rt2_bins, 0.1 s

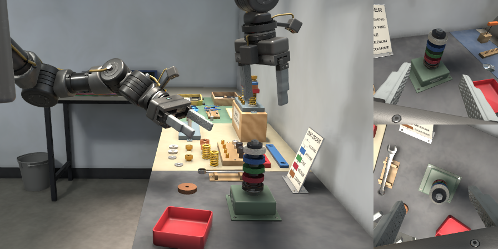R 630 -83 255, 18 1 -98, 7 -100 0, 90. L 550 49 164, 37 -85 -38, -92 -40 0, 70. Base. Camera 69 -689 384, 50 83 -23, 86 -52 1

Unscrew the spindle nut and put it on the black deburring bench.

0 132 126 127 129 127 114 46 128 128 128 128 128 128 93 128 128 128
